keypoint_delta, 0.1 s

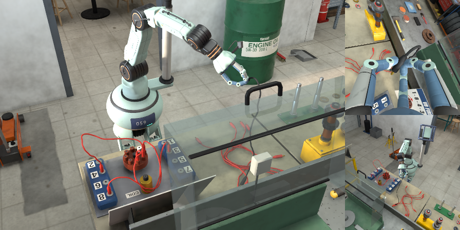R 265 754 1204, 71 63 -30, -38 -1 -92, 8, tips 0 -19 145, 7 7 143, -5 6 141. Base. Camera 1280, -2 60 80, 100 3 0

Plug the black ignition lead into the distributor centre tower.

R490453477524472517534472523t500525485i483483485m514482485
